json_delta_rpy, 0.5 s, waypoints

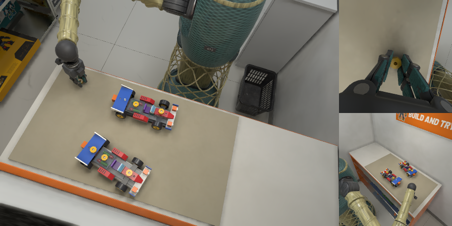R 501 -589 31, 0 -1 -100, -95 32 0, 23. Base. Camera 1020 -96 1083, -42 -1 -91, -26 96 11

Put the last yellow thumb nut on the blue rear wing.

{"arm": {"position": {"x": -0.1, "y": 1.0, "z": 24.2}, "rotation": {"roll": 0.1, "pitch": 0.0, "yaw": 3.7}, "grip": 0.00}}
